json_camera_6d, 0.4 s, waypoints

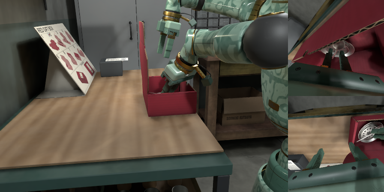R 76 -171 965, -21 93 30, 24 35 -91, 78. L 78 -11 827, -35 66 66, -74 24 -63, 22. Base. Camera 1163, -4 -95 -32
{"right": {"position": [0.076, -0.171, 0.965], "rotation": [0.949, 0.118, 0.292, 0.235, 0.349, -0.907], "gripper": 0.078}, "left": {"position": [0.078, -0.011, 0.827], "rotation": [0.578, 0.712, -0.400, -0.736, 0.244, -0.631], "gripper": 0.022}, "base": [0.000, 0.000, 0.000]}

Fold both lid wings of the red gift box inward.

{"right": {"position": [0.076, -0.171, 0.965], "rotation": [0.949, 0.119, 0.292, 0.235, 0.349, -0.907], "gripper": 0.078}, "left": {"position": [0.092, -0.074, 0.786], "rotation": [0.578, 0.711, -0.400, -0.736, 0.244, -0.631], "gripper": 0.022}, "base": [0.000, 0.000, 0.000]}
